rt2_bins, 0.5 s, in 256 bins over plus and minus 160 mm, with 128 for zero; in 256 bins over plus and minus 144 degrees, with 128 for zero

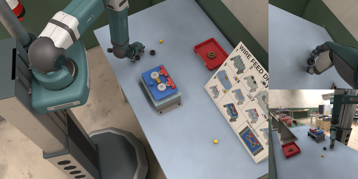R 349 327 868, 1 1 -100, 69 72 2, 44, tips 15 17 125, 24 77 126, 6 76 125. Base. Camera 315 -617 2138, -1 51 -86, 98 -18 -12

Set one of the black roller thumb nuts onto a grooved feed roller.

0 128 128 128 128 128 128 187 128 137 128 128 120 128 128 121 128 128 128 128
